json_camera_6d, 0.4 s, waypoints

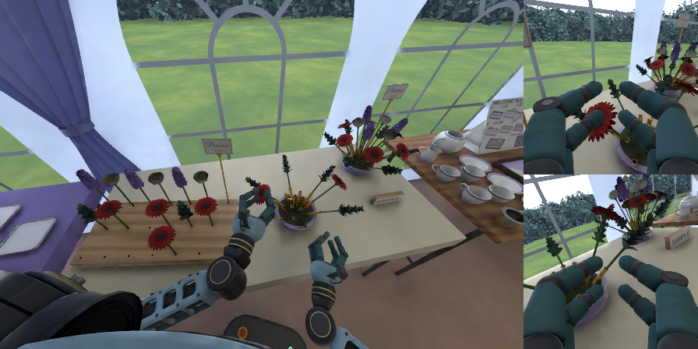R 212 209 555, 34 -67 66, 91 42 -4, 16, tips 18 -16 132, 19 16 132, -19 16 131, -19 -16 131. L 0 66 509, 32 -68 66, 95 22 -24, 16, tips 19 16 131, 19 -17 132, -19 -16 131, -19 16 132. Base. Camera 681, 0 -69 -72
{"right": {"position": [0.212, 0.209, 0.555], "rotation": [0.252, -0.606, -0.755, 0.905, 0.423, -0.038], "gripper": 0.016, "thumb": [0.018, -0.016, 0.132], "index": [0.019, 0.016, 0.132], "middle": [-0.019, 0.016, 0.131], "ring": [-0.019, -0.016, 0.131]}, "left": {"position": [0.000, 0.066, 0.509], "rotation": [-0.013, -0.701, -0.713, 0.946, 0.221, -0.235], "gripper": 0.016, "thumb": [0.019, 0.016, 0.131], "index": [0.019, -0.017, 0.132], "middle": [-0.019, -0.016, 0.131], "ring": [-0.019, 0.016, 0.132]}, "base": [0.000, 0.000, 0.000]}

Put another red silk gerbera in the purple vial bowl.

{"right": {"position": [0.210, 0.209, 0.555], "rotation": [0.247, -0.608, -0.755, 0.906, 0.421, -0.042], "gripper": 0.016, "thumb": [0.018, -0.016, 0.132], "index": [0.019, 0.016, 0.132], "middle": [-0.019, 0.016, 0.131], "ring": [-0.019, -0.015, 0.131]}, "left": {"position": [-0.003, 0.066, 0.509], "rotation": [-0.017, -0.701, -0.713, 0.946, 0.220, -0.238], "gripper": 0.017, "thumb": [0.019, 0.016, 0.131], "index": [0.019, -0.017, 0.132], "middle": [-0.019, -0.016, 0.131], "ring": [-0.019, 0.017, 0.132]}, "base": [-0.036, 0.097, 0.210]}
